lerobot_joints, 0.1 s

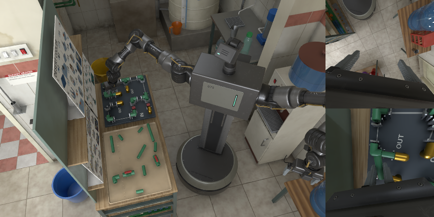R joints 81 120 -113 96 -48 -12 9, 96 -786 111, 7 -29 -95, -80 55 -23, 19. L joints -21 132 23 115 -68 33 139, 419 446 398, 0 0 -100, 0 100 0, 110. Torso joints 825. Camera 1038 70 1549, -53 -25 -81, -38 92 -3
{"right_j1.pos": 81.0, "right_j2.pos": 120.5, "right_j3.pos": -112.8, "right_j4.pos": 95.5, "right_j5.pos": -48.0, "right_j6.pos": -11.6, "right_j7.pos": 9.3, "right_grip.pos": 17, "left_j1.pos": -20.6, "left_j2.pos": 132.5, "left_j3.pos": 23.3, "left_j4.pos": 115.5, "left_j5.pos": -67.7, "left_j6.pos": 33.4, "left_j7.pos": 138.8, "left_grip.pos": 100, "t1.pos": 824.9}

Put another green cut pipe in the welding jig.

{"right_j1.pos": 81.7, "right_j2.pos": 119.4, "right_j3.pos": -114.0, "right_j4.pos": 87.4, "right_j5.pos": -47.7, "right_j6.pos": -9.2, "right_j7.pos": 13.0, "right_grip.pos": 9, "left_j1.pos": -20.5, "left_j2.pos": 132.5, "left_j3.pos": 23.4, "left_j4.pos": 115.5, "left_j5.pos": -67.8, "left_j6.pos": 33.4, "left_j7.pos": 138.8, "left_grip.pos": 100, "t1.pos": 824.7}
